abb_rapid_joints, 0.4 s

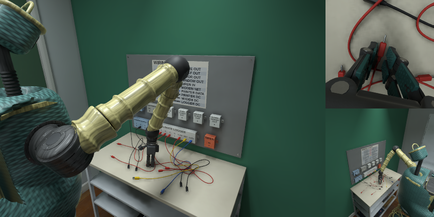R joints 118 17 25 113 -67 -27 -61, 626 -110 21, -6 8 -100, 82 57 0, 21. Torso joints 710. Camera -180 -747 766, 79 52 -34, 54 -84 -2
MoveAbsJ [117.6,16.7,24.9,113.2,-67.3,-27.4,-60.7], vmax, fine, tool0;
g_MoveTo 21.1;
Set_torso [709.6];

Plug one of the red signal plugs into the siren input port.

MoveAbsJ [117.3,17.5,24.7,112.4,-67.0,-27.8,-62.0], vmax, fine, tool0;
